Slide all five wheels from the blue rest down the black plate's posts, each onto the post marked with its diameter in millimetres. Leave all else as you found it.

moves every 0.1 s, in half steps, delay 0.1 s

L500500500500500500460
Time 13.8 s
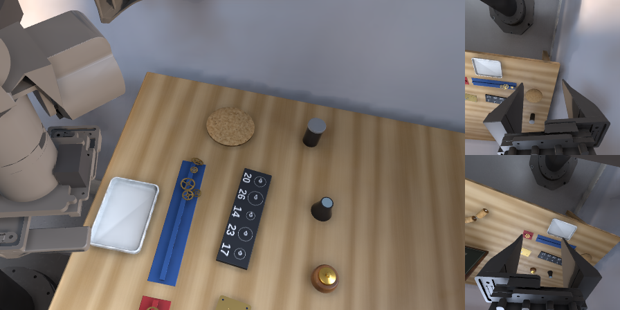C556 R452604294500600500496500600075 L459604386500600500498500600075

L507508495500500500460
L520518486498498499470
L537536473497490498500
L555552458493482496500
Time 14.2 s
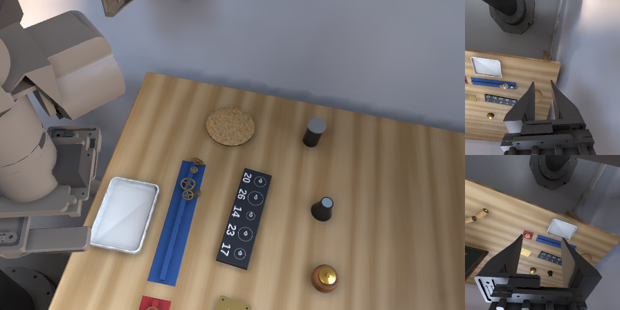C556 R452604294500600500496500600075 L461605385501600500497500600031

L566568446491474495500
L575580440490470494500
L580586435490466494500
L582590435488466493500
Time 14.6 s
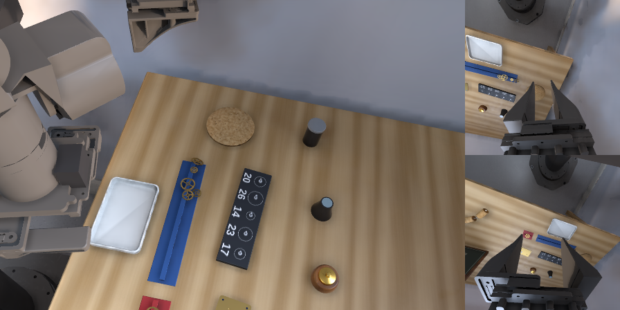C556 R452604294500600500496500600075 L472617376504600495482505598031

L581590434488466493500
L579590433491466492500
L577590432491464492500
L573588431491466492500
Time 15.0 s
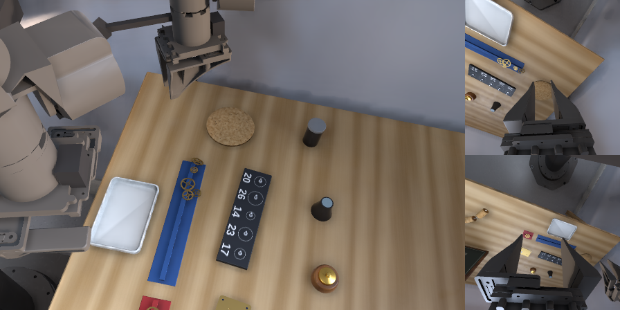C556 R452604294500600500496500600075 L486632365510599491463512592031

L567584437491468492500
L558578444492472493500
L543566454494478494500
L526550464
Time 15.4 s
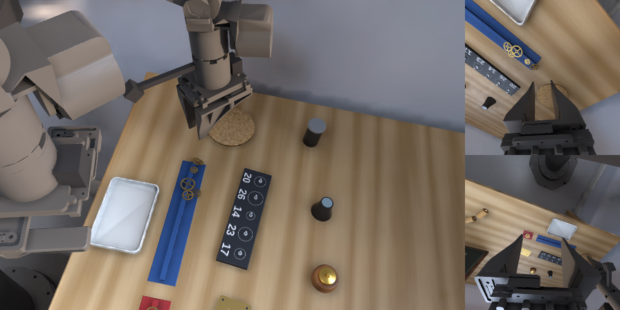C556 R452604294500600500496500600075 L497645355517598489447519583031

L511534477498494499500
hold
hold
hold
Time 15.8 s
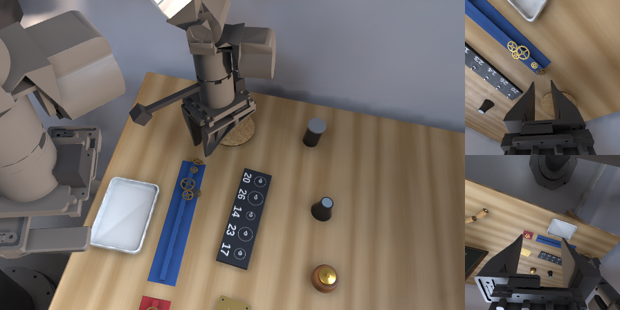C556 R452604294500600500496500600075 L499650352518598488444520581031

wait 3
L496516495
L491528492
L487534490503500499500
L486530492
L490520494
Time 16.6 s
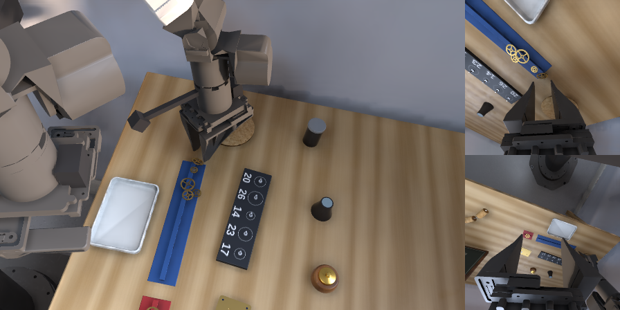C556 R452604294500600500496500600075 L498654350519598489445520581031

hold
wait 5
L496510495500500500500
L494512490498500499500
L493516489
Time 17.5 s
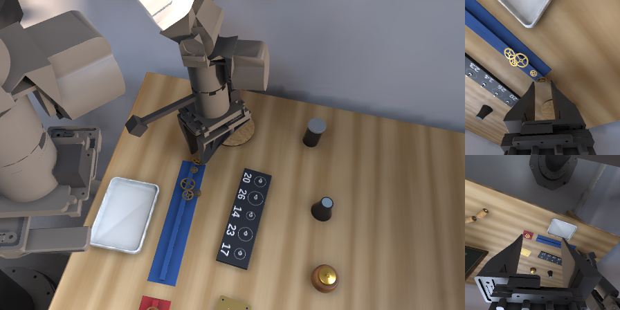C556 R452604294500600500496500600075 L498655350519597489445520581031

L493516491
L496512495499498502500
hold
L496508495
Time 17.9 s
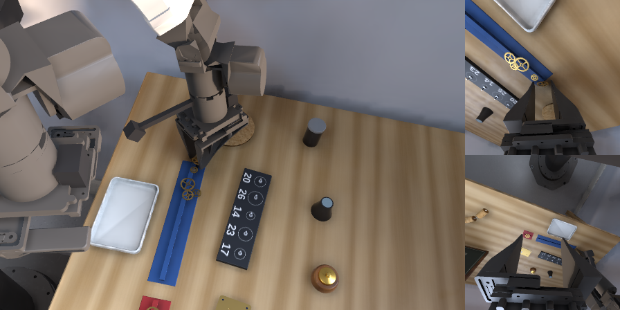C556 R452604294500600500496500600075 L497656349520597488445521581031

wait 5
L500502500500502500500
L503496502502504497500
L503494499
hold
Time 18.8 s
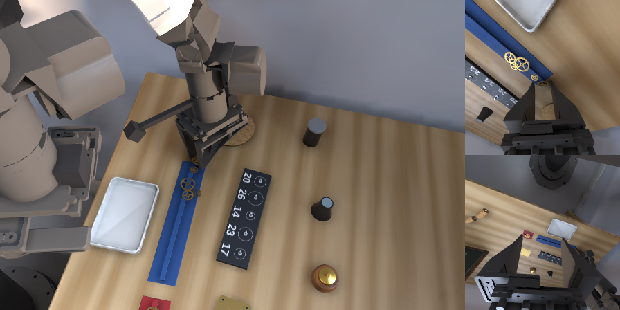C556 R452604294500600500496500600075 L497656349520597488445521581031

hold
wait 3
L503498499501500498496
L503500499500500500500
L503498499498500499496
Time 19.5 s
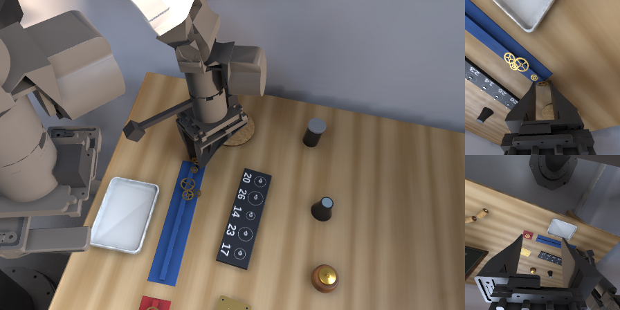C556 R452604294500600500496500600075 L497656349520597489445521581027

hold
L502500497500500500496
L501500498500500500500
L502500501500500500496
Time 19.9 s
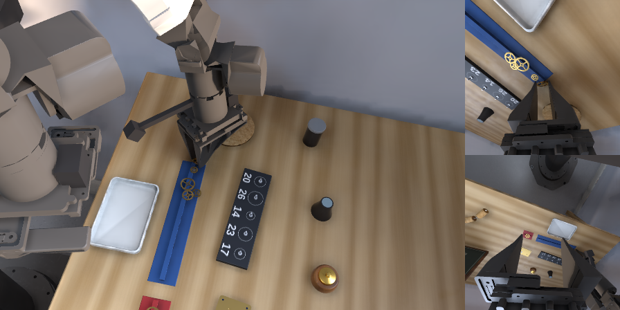C556 R452604294500600500496500600075 L497656349520597488445521581022

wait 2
L507480495502504497500
L512464491505508496500
L518462481511518493500
L523468465518528490500
L530474453520536486500
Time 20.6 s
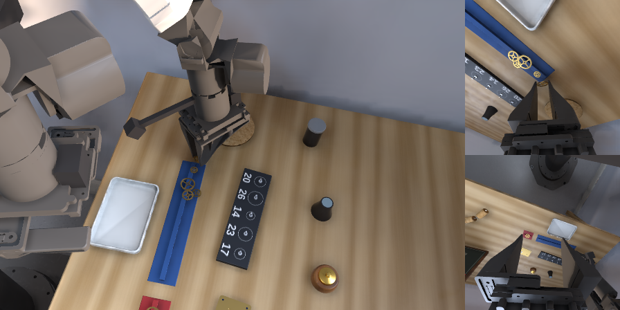C556 R452604294500600500496500600075 L498653348521597490449519584022

L534482446521538484500
L531490447520538482500
L528496444520538482500
L529498443518538481500
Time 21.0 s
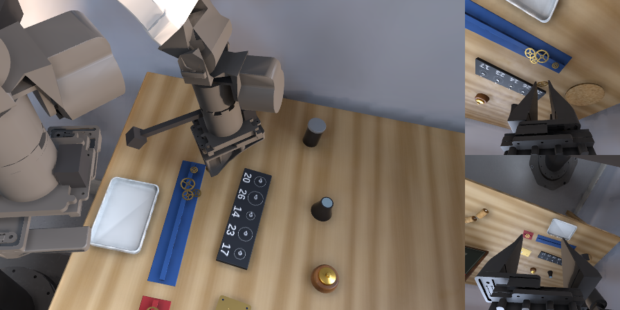C556 R452604294500600500496500600075 L504648339529596496470513594022

L535498440518538478500
L537496441516538477500
L537496441514538476500
L537498441512538475500
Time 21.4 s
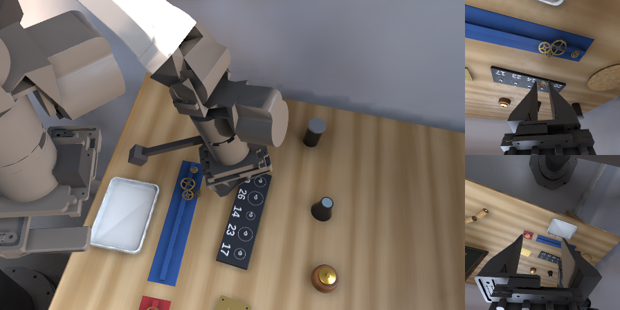C556 R452604294500600500496500600075 L509648330540592498493505600022

L536500442512538475500
L535504444511538474500
L532508445510536476500
L526514452507528481500
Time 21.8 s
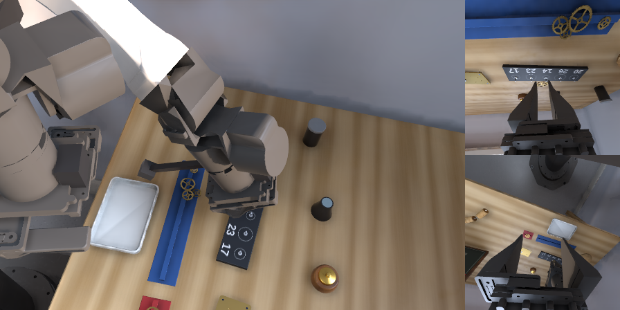C556 R452604294500600500496500600075 L515647320552585494515497599022

L519518464503518488500
L509516480
L506510490
hold
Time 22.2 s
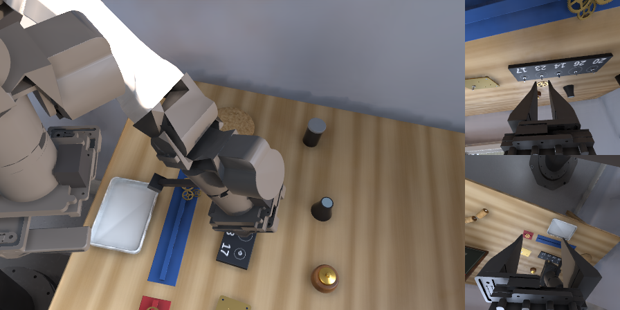C556 R452604294500600500496500600075 L519650314558580489527493596022

hold
hold
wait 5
L500512500503504499500
L500518504504506500500
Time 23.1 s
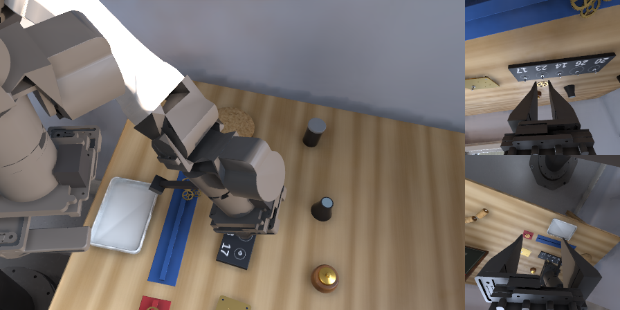C556 R452604294500600500496500600075 L519650314559580489527493596022

L499518502
hold
hold
hold
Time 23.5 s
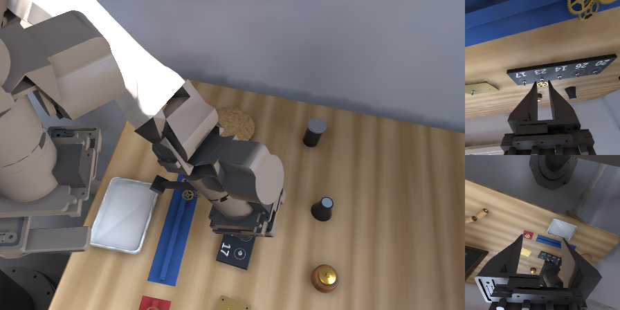C556 R452604294500600500496500600075 L519651314559580489529492595022

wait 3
L501500498
L501496498501502498500
L501504503
L497516505501500503500
L495514501
hold
hold
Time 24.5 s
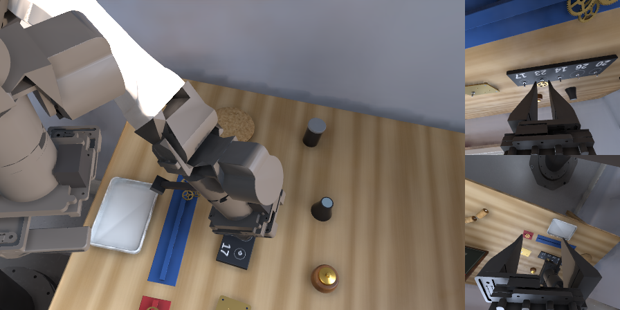C556 R452604294500600500496500600075 L519652314559580489529491595022

L496512500
L498512499
L499514502
L500512500500500500500
hold
